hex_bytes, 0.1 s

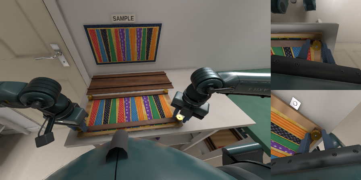R 197 371 199, 0 100 0, 83 0 -56, 33. L -226 370 151, 0 100 -1, -99 0 12, 33. Base. Head -8 45. Camera 415, 0 71 71, 100 0 0

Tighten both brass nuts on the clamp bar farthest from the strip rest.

800800800800805533B418008008008077FE532B38800800800800800
